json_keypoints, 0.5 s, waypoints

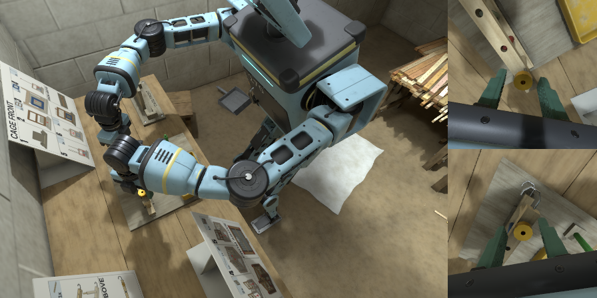R 606 -98 132, 0 0 -100, -71 -70 0, 46. L 606 95 133, 1 -1 -100, -71 71 -1, 46. Base. Camera 582 553 886, -29 -51 -81, -88 48 1
{"right": {"points": [606.0, -97.7, 251.7, 629.9, -74.4, 131.8, 582.6, -120.7, 131.6]}, "left": {"points": [605.7, 96.2, 252.5, 583.2, 118.6, 132.2, 629.8, 71.8, 132.9]}, "base": [0.0, 0.0, 0.000]}

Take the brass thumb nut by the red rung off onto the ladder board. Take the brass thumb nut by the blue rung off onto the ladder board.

{"right": {"points": [606.4, -97.7, 252.0, 618.8, -101.1, 132.0, 593.7, -93.5, 132.0]}, "left": {"points": [605.5, 96.2, 252.7, 610.1, 107.4, 132.6, 602.8, 82.4, 132.8]}, "base": [-0.2, 0.2, 0.000]}
